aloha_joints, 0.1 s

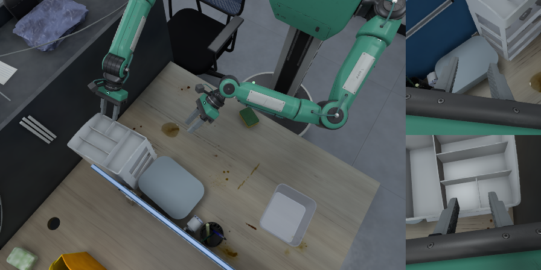R joints 97 40 -120 57 -79 35 11, 867 -425 308, 60 6 -80, 11 -99 1, 45. L joints 64 7 -73 85 -164 65 25, 733 -128 331, 78 -29 -55, -57 -68 -45, 45. Torso joints 750. Camera 1065 190 1311, -31 -24 -92, -57 82 -2
[1.118, 0.115, -1.267, 1.478, -2.855, 1.135, 0.432, 0.41, 1.690, 0.700, -2.093, 0.998, -1.379, 0.607, 0.192, 0.41, 0.750]

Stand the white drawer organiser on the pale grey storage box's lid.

[1.155, 0.112, -1.336, 1.458, -2.872, 1.097, 0.572, 0.41, 1.649, 0.665, -2.063, 0.915, -1.339, 0.606, 0.145, 0.41, 0.750]
